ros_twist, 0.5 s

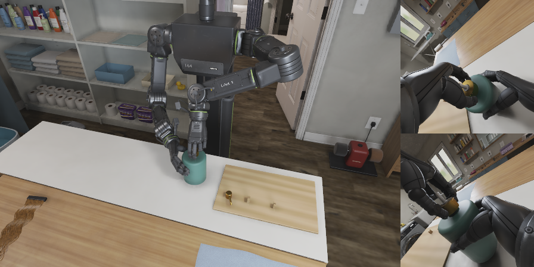R 514 83 78, 11 96 -24, 99 -11 0, 81, tips 12 -9 104, 18 91 103, 3 88 106, -10 88 102, -24 82 88. L 514 88 132, -2 -2 -100, -98 -21 3, 37, tips 13 -17 104, 20 -65 105, 5 -66 105, -8 -34 56, -18 -32 50. Base. Camera 1162 325 755, -75 -24 -62, -30 95 -1

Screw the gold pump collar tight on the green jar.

right_twist: {linear: {x: 0.000, y: -0.001, z: 0.000}, angular: {x: 0.00, y: 0.00, z: 0.00}}
right_gripper: {position: 0.071}
right_thumb: {thumb_x: 0.000, thumb_y: 0.000, thumb_z: 0.000}
right_index: {index_x: 0.000, index_y: 0.000, index_z: 0.000}
right_middle: {middle_x: 0.000, middle_y: 0.000, middle_z: 0.000}
right_ring: {ring_x: 0.000, ring_y: 0.000, ring_z: 0.000}
right_little: {little_x: 0.000, little_y: 0.000, little_z: 0.000}
left_twist: {linear: {x: 0.001, y: -0.001, z: 0.000}, angular: {x: 0.00, y: 0.00, z: -0.89}}
left_gripper: {position: 0.031}
left_thumb: {thumb_x: -0.001, thumb_y: -0.002, thumb_z: 0.000}
left_index: {index_x: 0.000, index_y: 0.012, index_z: -0.001}
left_middle: {middle_x: 0.000, middle_y: 0.010, middle_z: -0.001}
left_ring: {ring_x: 0.000, ring_y: 0.002, ring_z: 0.000}
left_little: {little_x: 0.000, little_y: -0.002, little_z: -0.002}
cmd_vel: {linear: {x: 0.000, y: 0.000}, angular: {z: 0.000}}
